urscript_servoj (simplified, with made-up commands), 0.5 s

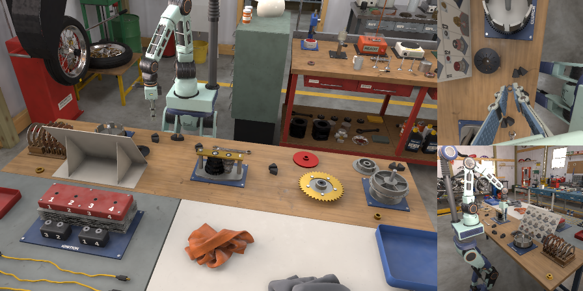R joints -19 3 -38 133 2 45 52, 328 -102 183, -1 0 -100, -95 -31 1, 16. Torso joints 376. Base. Camera 1819 469 1111, -81 -12 -58, -17 99 3
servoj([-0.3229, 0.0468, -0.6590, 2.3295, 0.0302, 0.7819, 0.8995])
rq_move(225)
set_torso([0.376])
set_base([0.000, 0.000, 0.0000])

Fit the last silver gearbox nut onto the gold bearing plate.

servoj([-0.4045, 0.0971, -0.4605, 2.2631, 0.0623, 0.7952, 0.1607])
rq_move(255)
set_base([0.000, 0.000, -0.0001])
